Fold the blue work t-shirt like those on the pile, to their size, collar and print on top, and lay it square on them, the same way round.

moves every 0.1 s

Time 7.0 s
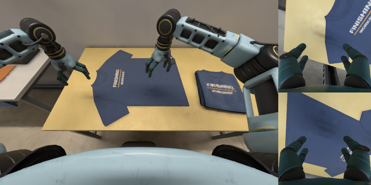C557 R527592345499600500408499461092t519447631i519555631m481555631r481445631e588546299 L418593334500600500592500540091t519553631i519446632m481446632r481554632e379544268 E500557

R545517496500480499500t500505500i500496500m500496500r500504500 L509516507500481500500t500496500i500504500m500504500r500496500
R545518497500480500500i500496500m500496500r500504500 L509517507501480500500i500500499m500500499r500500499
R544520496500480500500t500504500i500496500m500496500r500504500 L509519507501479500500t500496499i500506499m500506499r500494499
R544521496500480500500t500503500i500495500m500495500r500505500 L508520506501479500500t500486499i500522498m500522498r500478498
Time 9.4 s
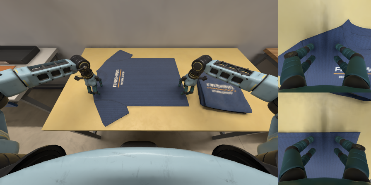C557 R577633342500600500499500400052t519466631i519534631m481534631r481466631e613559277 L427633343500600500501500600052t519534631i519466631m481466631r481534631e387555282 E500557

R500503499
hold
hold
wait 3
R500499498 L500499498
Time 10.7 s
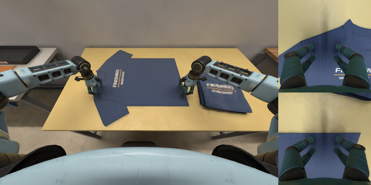C557 R577634342500600500499500400052t519466631i519534631m481534631r481466631e614560277 L428634343500600500501500600052t519534631i519466631m481466631r481534631e387555281 E500557

R498502500 L500501499
R497505500 L500504500
R496508501 L500507500
R495509501501500500500 L500509501
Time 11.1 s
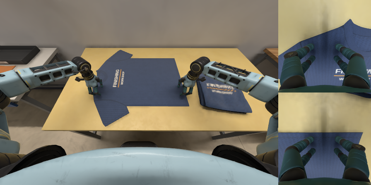C557 R576636342500600500499500400052t519466631i519534631m481534631r481466631e613560278 L428635343500600500501500600052t519534631i519466631m481466631r481534631e387555282 E500557

R495509501 L500508501
R495507501 L499507500500500500500
R497505500 L499504500
hold
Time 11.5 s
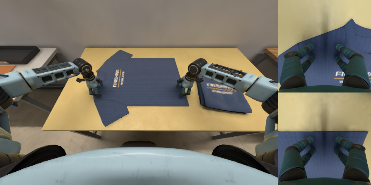C557 R574638343500600500499500400052t519466631i519534631m481534631r481466631e612561279 L427638343500600500501500600052t519534631i519466631m481466631r481534631e388556282 E500557

hold
R500499499
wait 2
R500500499 L500500499
R500501499 L500501499
R500502499 L500502499
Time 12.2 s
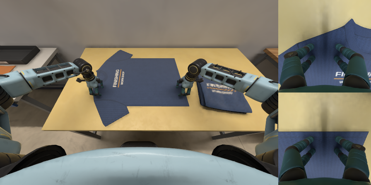C557 R574638343500600500499500400052t519466631i519534631m481534631r481466631e612562279 L427638343500600500501500600052t519534631i519466631m481466631r481534631e388556283 E500557

R500502499 L500502499
R500503499 L500502499
R500503499 L500502499
R500503499 L500502499
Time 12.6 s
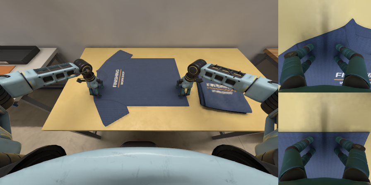C557 R574639343500600500499500400052t519466631i519534631m481534631r481466631e612562279 L427639343500600500501500600052t519534631i519466631m481466631r481534631e388557283 E500557

R500503499 L500503499
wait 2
Rr500499500 Li500499500m500499500
hold
Ri500501501
Rm500501501
Lt500499500
Rr500499501 Lm500499501
Rt500501500i500499500m500499500r500501500 Li500501500m500501500r500499500
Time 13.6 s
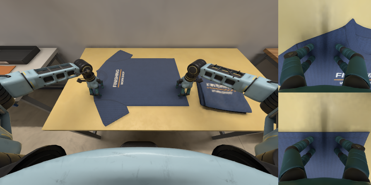C557 R574639343500600500499500400052t519466631i519534631m481534631r481466631e611562280 L427639344500600500501500600052t519534631i519466631m481466631r481534631e389557283 E500557

Rt500508499i500488498m500488498r500512498 Lt500492498i500512498m500513498r500488498
R500502499t500516497i500476494m500476494r500523494 Lt500484497i500524495m500524495r500476495
Rt500519495i500471491m500471491r500529491 Lt500480495i500529491m500529491r500471491
Rt500513497i500481494m500481494r500519494 L500502499t500487497i500519494m500519494r500480494
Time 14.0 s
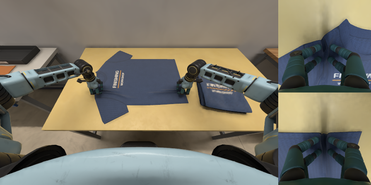C557 R574640343500600500499500400013t519482627i519511626m481512626r481488626e611562279 L427640344500600500501500600012t519517628i519489626m481489626r481511626e389557283 E500557

Rt500502500i500496499m500496499r500504499 Lt500497500i500504499m500504499r500495499
Rt500491503i500513505m500511504r500489504 Lt500509503i500487505m500488505r500512505
Rt500486503i500521506m500519505r500482505 Lt500514504i500479507m500480506r500520506
R500500499t500487503i500519505m500518505r500482505 Lt500514503i500481505m500482504
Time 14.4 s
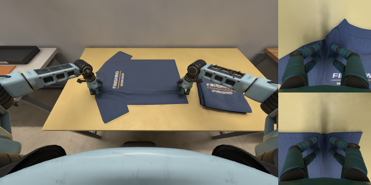C557 R574640343500600501499501400031t519474630i519521629m481522629r481478629e612562279 L427639344500600500501500600030t519524630i519479630m481479630r481521630e388557283 E500557

R500501500t500490502i500513503m500513503r500488503 Lt500512502m500485502r500515502
Rt500493501i500509501m500509501r500492501 Lt500508501i500491501m500489501r500511501
Rt500496501i500507501m500507501r500495501 Lt500506501i500493501m500491501r500509501
Rt500499500i500502500m500502500r500499500 Lt500502501i500498501m500497501r500503501
